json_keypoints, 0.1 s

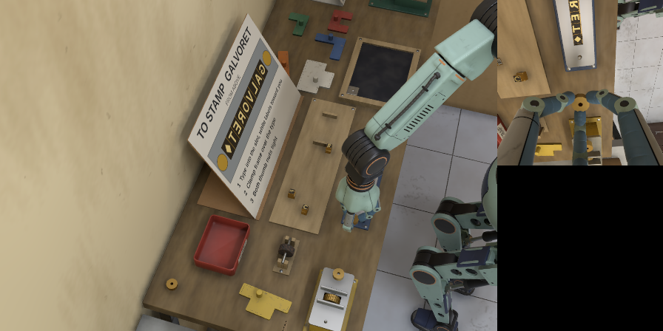R 287 372 87, 0 0 -100, -90 43 0, 20, tips 0 -17 146, 16 9 146, -16 9 146. Base. Camera 90 1174 1422, 29 -50 -81, -88 -48 -2
{"arm": {"points": [287.1, 372.7, 207.2, 304.4, 363.6, 87.2, 268.7, 380.8, 87.3], "thumb": [0.0, -17.2, 146.1], "index": [15.8, 8.9, 146.1], "middle": [-15.7, 9.0, 146.0]}, "base": [0.0, 0.0, 0.000]}

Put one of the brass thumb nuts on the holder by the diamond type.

{"arm": {"points": [289.2, 353.4, 208.2, 301.4, 352.3, 88.2, 276.4, 353.0, 88.2], "thumb": [0.0, -5.3, 140.2], "index": [1.6, 0.2, 138.0], "middle": [-1.8, 1.0, 138.1]}}
